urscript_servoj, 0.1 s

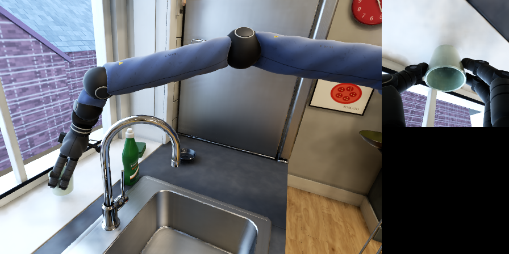R joints 95 -3 -120 46 -49 15 28, 1096 136 84, 32 20 -92, -52 86 1, 59, tips 0 -41 176, 15 38 177, -15 42 178. Torso joints 804. Camera 506 546 570, 32 -85 -41, -92 -39 8
servoj([1.6567, -0.0454, -2.0947, 0.7957, -0.8505, 0.2668, 0.4819])
rq_move(157)
set_thumb([0.000, -0.041, 0.176])
set_index([0.015, 0.038, 0.177])
set_middle([-0.015, 0.042, 0.178])
set_torso([0.804])

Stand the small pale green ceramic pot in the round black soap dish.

servoj([1.6573, -0.0474, -2.0982, 0.7936, -0.8504, 0.2713, 0.4830])
rq_move(186)
set_thumb([0.000, -0.012, 0.167])
set_index([0.015, 0.017, 0.172])
set_middle([-0.015, 0.016, 0.172])
set_torso([0.823])
